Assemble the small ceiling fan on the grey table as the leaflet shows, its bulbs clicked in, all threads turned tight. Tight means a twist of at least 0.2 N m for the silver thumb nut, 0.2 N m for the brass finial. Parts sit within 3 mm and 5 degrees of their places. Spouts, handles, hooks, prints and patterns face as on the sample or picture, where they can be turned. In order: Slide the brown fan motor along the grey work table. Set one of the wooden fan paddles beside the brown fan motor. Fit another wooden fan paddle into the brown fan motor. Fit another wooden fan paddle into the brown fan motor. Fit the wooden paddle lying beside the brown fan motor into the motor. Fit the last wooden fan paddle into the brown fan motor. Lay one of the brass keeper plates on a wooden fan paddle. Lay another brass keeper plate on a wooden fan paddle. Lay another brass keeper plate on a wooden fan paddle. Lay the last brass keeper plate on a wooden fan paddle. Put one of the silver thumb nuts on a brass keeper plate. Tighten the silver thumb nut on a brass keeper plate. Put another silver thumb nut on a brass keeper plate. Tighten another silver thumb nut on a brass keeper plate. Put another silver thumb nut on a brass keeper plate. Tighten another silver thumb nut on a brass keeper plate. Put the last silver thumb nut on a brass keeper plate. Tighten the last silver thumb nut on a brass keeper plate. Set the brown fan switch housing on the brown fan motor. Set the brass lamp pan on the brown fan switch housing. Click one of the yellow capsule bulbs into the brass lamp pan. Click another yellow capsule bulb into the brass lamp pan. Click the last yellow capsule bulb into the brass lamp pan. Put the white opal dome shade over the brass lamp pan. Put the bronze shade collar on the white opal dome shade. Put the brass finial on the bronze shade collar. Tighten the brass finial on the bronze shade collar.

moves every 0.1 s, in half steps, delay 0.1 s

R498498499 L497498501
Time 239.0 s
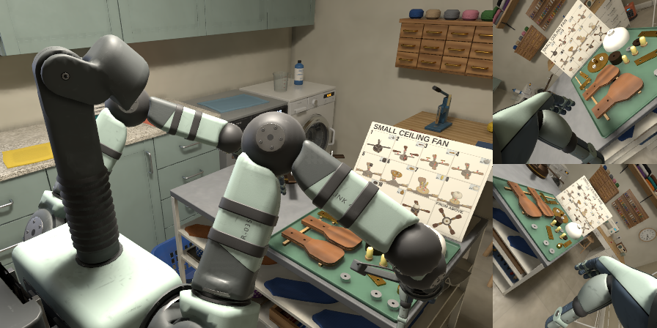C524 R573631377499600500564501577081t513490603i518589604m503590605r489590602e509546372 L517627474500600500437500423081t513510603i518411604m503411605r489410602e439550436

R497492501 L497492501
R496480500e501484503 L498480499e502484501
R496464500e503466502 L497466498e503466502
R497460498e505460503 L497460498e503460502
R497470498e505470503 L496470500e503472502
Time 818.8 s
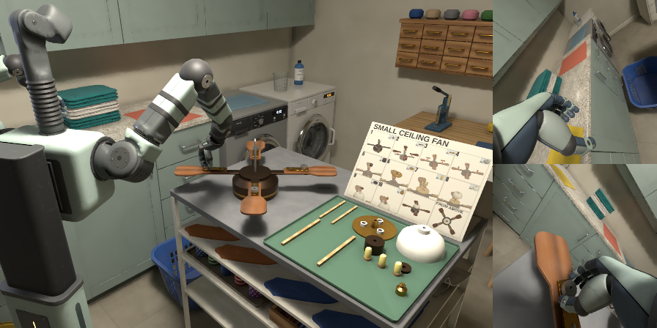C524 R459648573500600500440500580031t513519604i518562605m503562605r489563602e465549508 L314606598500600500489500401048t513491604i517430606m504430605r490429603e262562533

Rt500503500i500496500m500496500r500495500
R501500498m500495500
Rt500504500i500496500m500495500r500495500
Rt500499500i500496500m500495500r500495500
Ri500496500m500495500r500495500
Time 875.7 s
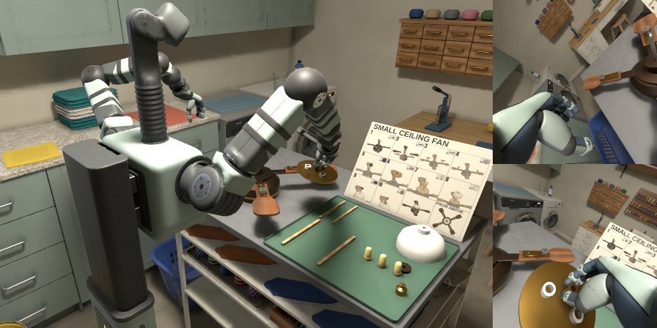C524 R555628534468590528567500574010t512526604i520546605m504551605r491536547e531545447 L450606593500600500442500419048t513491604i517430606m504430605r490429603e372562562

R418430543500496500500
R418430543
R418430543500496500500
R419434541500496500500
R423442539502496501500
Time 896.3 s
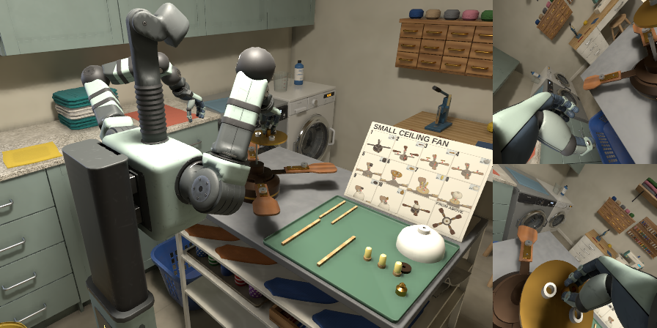C524 R514608561490599513563496577009t511526604i519544604m503551605r491536547e504537468 L450606593500600500442500419048t513491604i517430606m504430605r490429603e372562562

R463506540500502500500
R474512526
R485510512
hold
hold
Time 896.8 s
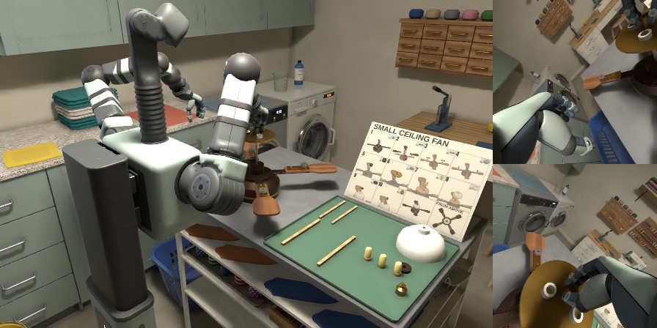C524 R505611571490599512564497576009t511526604i519544604m503551605r491536547e497542478 L450606593500600500442500419048t513491604i517430606m504430605r490429603e372562562

hold
R502506497
R503516495
R503520495
R502518497
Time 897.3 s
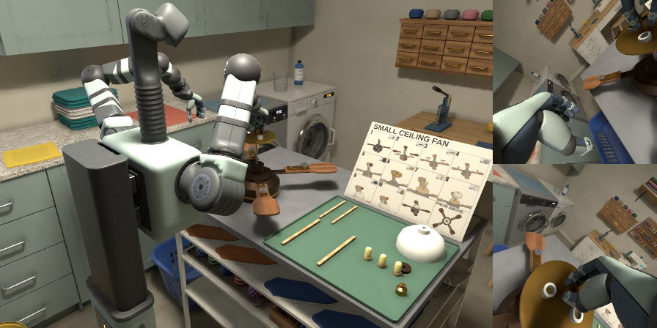C524 R506613571490599512564497576009t511526604i519544604m503551605r491536547e498542478 L450606593500600500442500419048t513491604i517430606m504430605r490429603e372562562

R500510496
hold
hold
R499496497t501517494i499497499
R499498497t501516494m502488494
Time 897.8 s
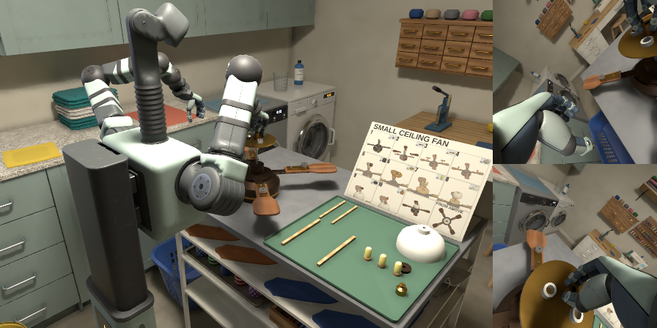C524 R506615571490599512564497576009t511526604i519544604m503551605r491536547e498543479 L450606593500600500442500419048t513491604i517430606m504430605r490429603e372562562

R499512497t501515495i499498499
R499524497t500514496m501489495
R499534497t501513496m500489495
R499538497t501512496i500498500
R500536496504500505500i500499500m500490495
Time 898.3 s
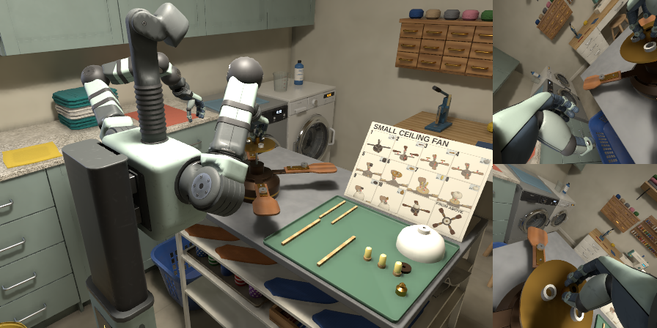C524 R506621571490599512564497576009t510526604i519544604m505552605r491536547e499544480 L450606593500600500442500419048t513491604i517430606m504430605r490429603e372562562

R502534497510500511500
R503532495512500515500t502512496
R503530495514500516500
R503530495514500516500
R500532496513500513500
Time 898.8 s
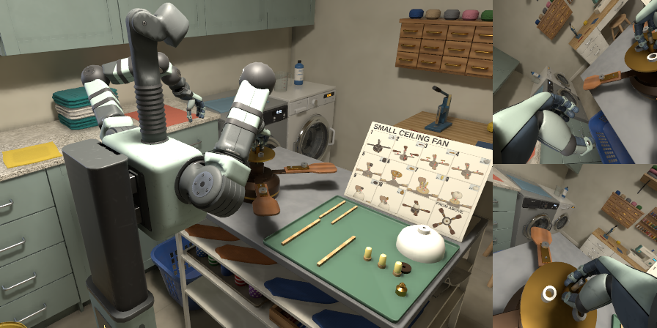C524 R506630571479596521565498576010t510526604i519545605m506552605r491536547e507548481 L450606593500600500442500419048t513491604i517430606m504430605r490429603e372562562

R500532496510500511500
R499532497t503512497
R499526497
R499518497502500501500
R499508497m499489495
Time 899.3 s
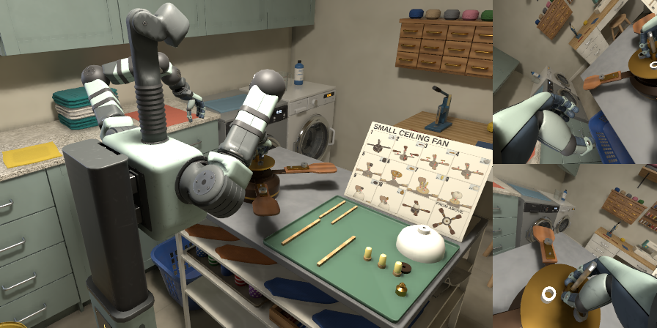C524 R506638571473593526565498576010t511526604i519546605m506552605r491536547e513552482 L450606593500600500442500419048t513491604i517430606m504430605r490429603e372562562

R499502497
hold
hold
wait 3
R498498499
hold
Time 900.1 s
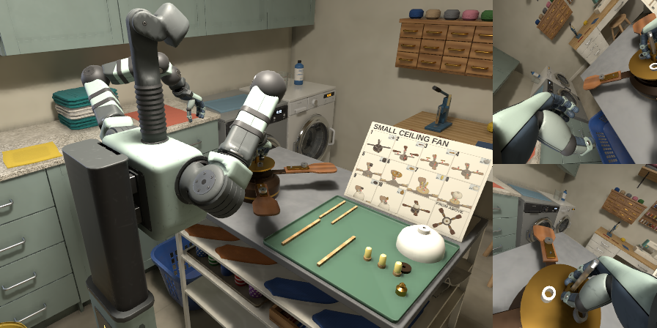C524 R506639571473593526565497576010t511526604i519546605m505551605r491536547e513553483 L450606593500600500442500419048t513491604i517430606m504430605r490429603e372562562

hold
R499498497500506500500t503513496
R499496497500512500500t502510497m500492497
R498496499501510498500t501503499i500499500m500497499
Rt499500500i500501500m500501500
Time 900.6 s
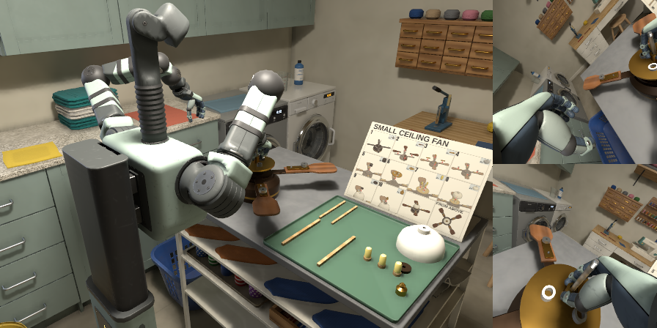C524 R506639571474593527569498572011t512525604i519546605m505551605r491536547e512553483 L450606593500600500442500419048t513491604i517430606m504430605r490429603e372562562

R499496497502502501500t499499500
Ri500502500m500501500
R500498496500500500500t500499500i500502500m500501500
Rt500497500i500503500m500503500
Rt500493500i500509500m500507500r500499502
Rt501495500i500511500r500498505
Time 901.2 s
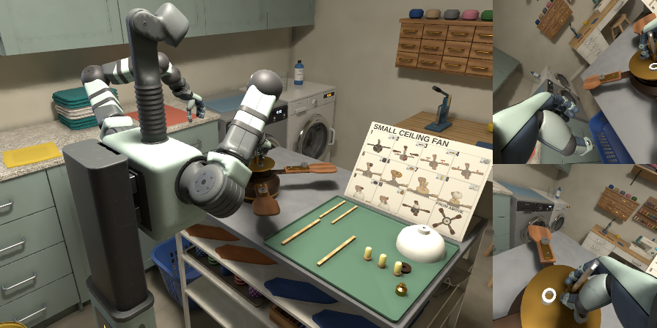C524 R506638571475592528570497572016t511523604i519548605m505554605r491536547e511553484 L450606593500600500442500419048t513491604i517430606m504430605r490429603e372562562

Rt501498500m500504500r500498506
Rr500499505
Rr500500504
R499496497
R502478494
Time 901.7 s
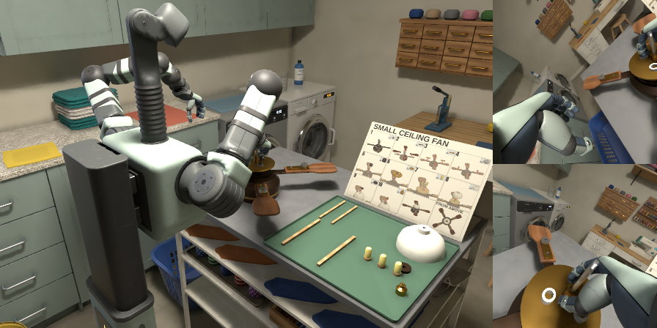C524 R506638571475593528570497572028t512519604i520559605m505559605r492534554e511553484 L450606593500600500442500419048t513491604i517430606m504430605r490429603e372562562

R507456488r500500501
R520434472
R536426454500504500500
R552450433496512500500
R562486416491520499500
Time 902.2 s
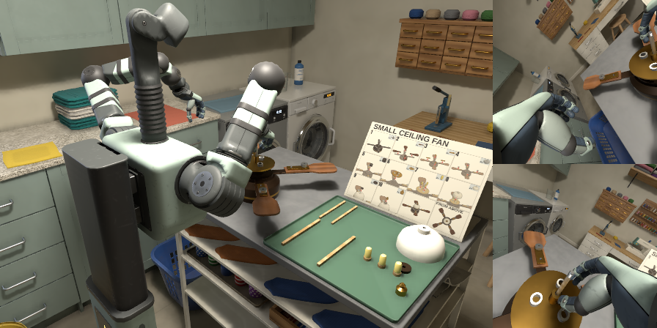C524 R510627566475593529570497571028t512519604i520559605m505559605r492534555e513546475 L450606593500600500442500419048t513491604i517430606m504430605r490429603e372562562

R568512411491522499500
R570518412491522499500
R571520410491524499500
R570520407491524499500e529498454
R569522406492522497500e531500455
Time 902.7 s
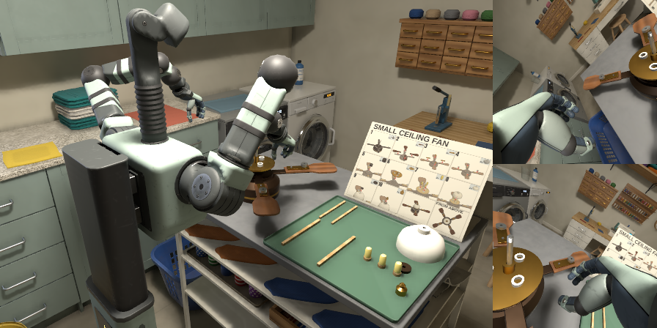C524 R528628545481595526583501556028t512519604i520559605m505559605r492534555e518541461 L450606593500600500442500419048t513491604i517430606m504430605r490429603e372562562

R568522408490522496500e527502458
R568520411489522498500e523502460
R570520412491522499500
R571520410492524497500
R569522409492524497500
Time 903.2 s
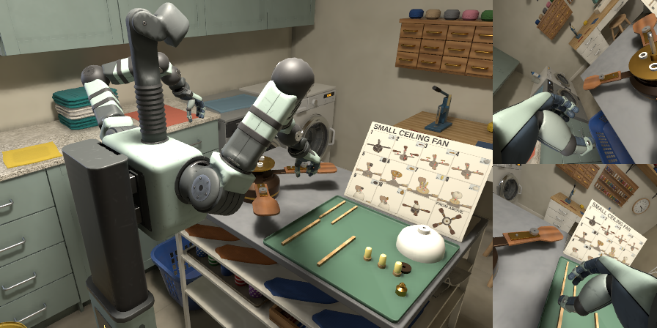C524 R547633521488597521592503538028t512519604i520559605m505559605r492534555e525541449 L450606593500600500442500419048t513491604i517430606m504430605r490429603e372562562

R567520410491522499500
R569520409489522498500
R569520409490522496500
R570520412492522497500
R569522409492524497500
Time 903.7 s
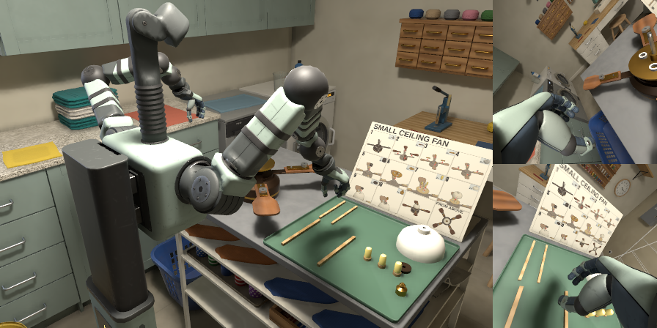C524 R566639498494599515598504518028t512519604i520559605m505559605r492534555e531543438 L450606593500600500442500419048t513491604i517430606m504430605r490429603e372562562

R568522411492524497500e523522467
R568520411489522498500e523524467
R568520411489522498500
R568520411492524497500
R568522411492524497500
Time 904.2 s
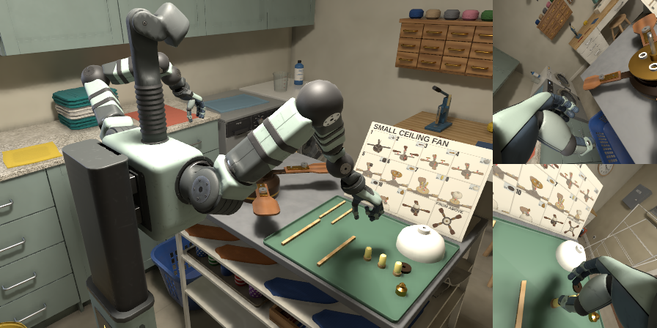C524 R584645475498600508600503497028t512519604i520559605m505559605r492534555e536548428 L450606593500600500442500419048t513491604i517430606m504430605r490429603e372562562

R567524412490522496500
R564530417489522498500
R544538442491520499500
R521542471496516500500
R506528490498508499500
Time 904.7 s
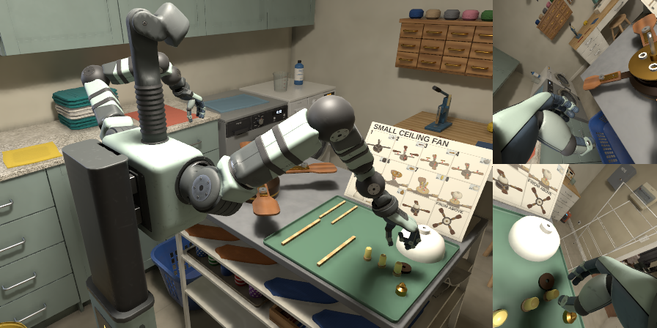C524 R601653454500600501597501477028t512519604i520559605m505559605r492534555e542555426 L450606593500600500442500419048t513491604i517430606m504430605r490429603e372562562

hold
hold
hold
hold
hold
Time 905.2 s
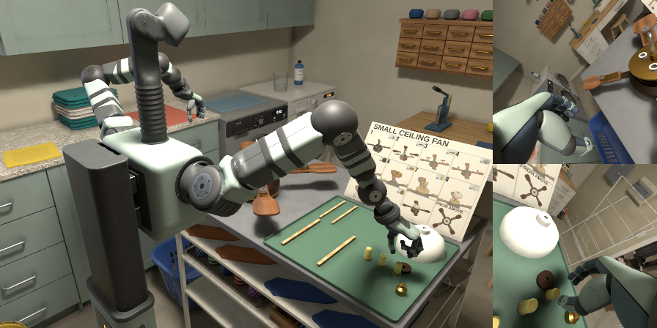C524 R602656453500600500596500473028t512519604i520559605m505559605r492534555e544558427 L450606593500600500442500419048t513491604i517430606m504430605r490429603e372562562

R499500502
hold
hold
R498498499
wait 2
R498516496
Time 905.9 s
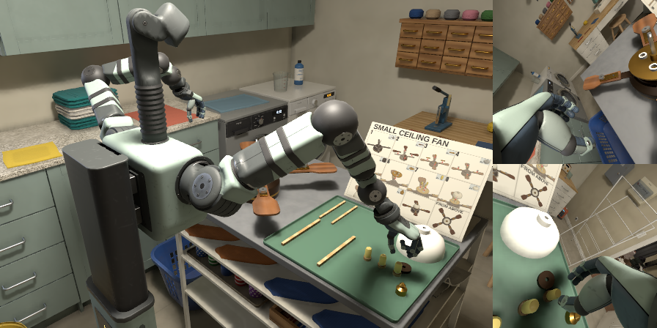C524 R602656453500600500596500474028t512519604i520559605m505559605r492534555e544558428 L450606593500600500442500419048t513491604i517430606m504430605r490429603e372562562

R498534496
R498544496
R498544496
R498536496
R498526496
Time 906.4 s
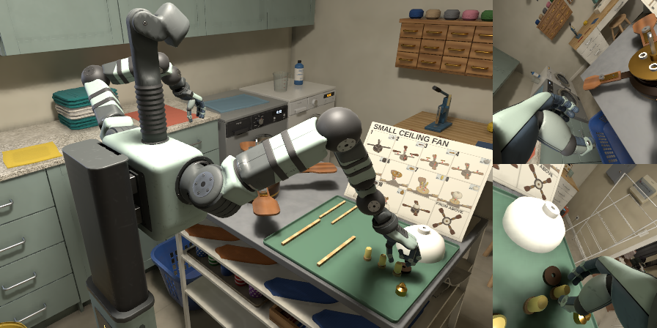C524 R602665453500600500596500473028t512519604i520559605m505559605r492534555e547562430 L450606593500600500442500419048t513491604i517430606m504430605r490429603e372562562

R497512498
hold
hold
Rt500502500m500499500
Rt500505500i500496500m500496500
hold
